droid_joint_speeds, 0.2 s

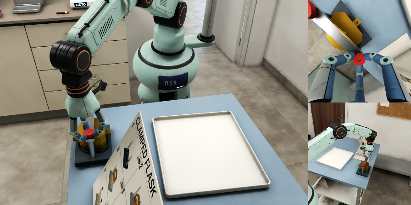R joints 37 50 54 4 72 -54, 512 -389 133, -3 2 -100, 96 28 -2, 24, tips 0 -21 146, 16 11 146, -17 10 146. Torso joints 287. Base. Camera 1155 -324 693, -79 17 -59, 21 98 -1

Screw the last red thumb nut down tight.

[0.02, -0.03, 0.05, 0.08, -0.04, 1.95, 0.94, 0.000, 0.000, 0.000, 0.000, 0.000, 0.000, 0.000, 0.000, 0.000, 0.000, 0.000, 0.000, 0.00]
